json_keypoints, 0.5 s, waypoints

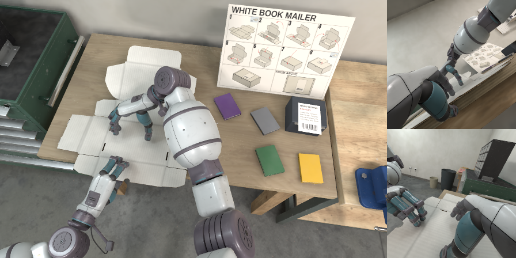R 664 30 911, -36 9 -93, 5 100 7, 88, tips 21 3 153, 30 112 154, 6 112 155. L 535 36 882, 75 -14 -64, -63 11 -77, 27, tips 21 -34 154, 29 -81 155, 6 -82 154. Base. Camera 303 -221 1698, 46 5 -89, 15 -99 2
{"right": {"points": [706.9, 19.3, 1023.1, 661.2, -24.1, 907.4, 667.0, 83.9, 915.5], "thumb": [21.2, 3.4, 153.2], "index": [29.6, 112.2, 154.4], "middle": [5.6, 112.4, 154.7]}, "left": {"points": [444.3, 52.8, 959.2, 520.0, 38.5, 864.3, 549.6, 33.2, 900.2], "thumb": [20.8, -34.4, 153.6], "index": [29.5, -81.4, 154.9], "middle": [6.0, -81.8, 154.0]}, "base": [0.0, 0.0, 0.000]}

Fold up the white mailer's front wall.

{"right": {"points": [704.2, 21.8, 990.2, 658.0, -22.1, 874.5, 664.1, 87.8, 883.0], "thumb": [21.2, 2.2, 153.2], "index": [29.6, 112.3, 154.3], "middle": [5.6, 113.6, 154.6]}, "left": {"points": [443.7, 52.3, 957.0, 519.6, 38.9, 862.1, 549.1, 33.5, 897.9], "thumb": [21.0, -34.8, 153.2], "middle": [6.0, -82.3, 154.1]}, "base": [0.1, 0.0, 0.000]}
